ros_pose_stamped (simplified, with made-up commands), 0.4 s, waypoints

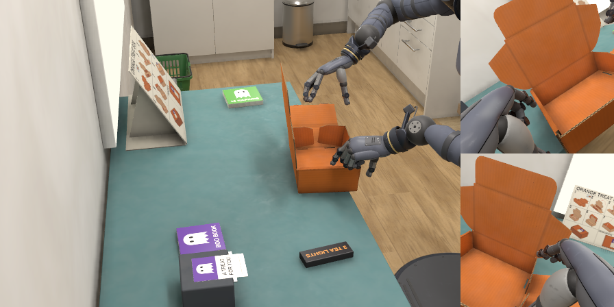R 477 -147 158, 16 40 -90, 99 -3 16, 96, tips 15 -12 123, 21 101 126, 4 106 125, -13 107 122, -28 105 102. L 472 129 90, 22 -30 -93, -93 22 -29, 57, tips 15 2 125, 15 -96 126, 6 -44 74, -10 -40 66, -21 -39 59. Base. Camera 875 1506 952, -5 -87 -50, -100 8 -4
right_pose: {position: {x: 0.4771, y: -0.1474, z: 0.1575}, orientation: {x: -0.687, y: -0.692, z: -0.201, w: 0.086}}
right_gripper: {position: 0.0960}
right_thumb: {thumb_x: 0.0149, thumb_y: -0.0121, thumb_z: 0.1230}
right_index: {index_x: 0.0211, index_y: 0.1012, index_z: 0.1257}
right_middle: {middle_x: 0.0042, middle_y: 0.1065, middle_z: 0.1252}
right_ring: {ring_x: -0.0127, ring_y: 0.1068, ring_z: 0.1216}
right_little: {little_x: -0.0280, little_y: 0.1045, little_z: 0.1021}
left_pose: {position: {x: 0.4722, y: 0.1293, z: 0.0898}, orientation: {x: 0.595, y: -0.781, z: 0.191, w: 0.002}}
left_gripper: {position: 0.0570}
left_thumb: {thumb_x: 0.0147, thumb_y: 0.0023, thumb_z: 0.1247}
left_index: {index_x: 0.0149, index_y: -0.0958, index_z: 0.1256}
left_middle: {middle_x: 0.0063, middle_y: -0.0437, middle_z: 0.0744}
left_ring: {ring_x: -0.0101, ring_y: -0.0405, ring_z: 0.0663}
left_little: {little_x: -0.0213, little_y: -0.0395, little_z: 0.0593}
base: {forward: 0.0000, left: 0.0000, turn_left: 0.000}

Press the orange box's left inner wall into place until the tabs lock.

right_pose: {position: {x: 0.4547, y: -0.2379, z: 0.1524}, orientation: {x: -0.670, y: -0.705, z: -0.217, w: 0.084}}
right_thumb: {thumb_x: 0.0151, thumb_y: -0.0118, thumb_z: 0.1231}
right_index: {index_x: 0.0213, index_y: 0.1051, index_z: 0.1243}
right_middle: {middle_x: 0.0043, middle_y: 0.1060, middle_z: 0.1251}
right_ring: {ring_x: -0.0126, ring_y: 0.1063, ring_z: 0.1215}
right_little: {little_x: -0.0281, little_y: 0.1042, little_z: 0.1023}
left_pose: {position: {x: 0.4723, y: 0.1180, z: 0.0832}, orientation: {x: 0.605, y: -0.773, z: 0.153, w: -0.113}}
left_gripper: {position: 0.0572}
left_thumb: {thumb_x: 0.0148, thumb_y: 0.0022, thumb_z: 0.1248}
left_index: {index_x: 0.0149, index_y: -0.0957, index_z: 0.1256}
left_middle: {middle_x: 0.0063, middle_y: -0.0437, middle_z: 0.0742}
left_ring: {ring_x: -0.0100, ring_y: -0.0403, ring_z: 0.0667}
left_little: {little_x: -0.0209, little_y: -0.0396, little_z: 0.0589}
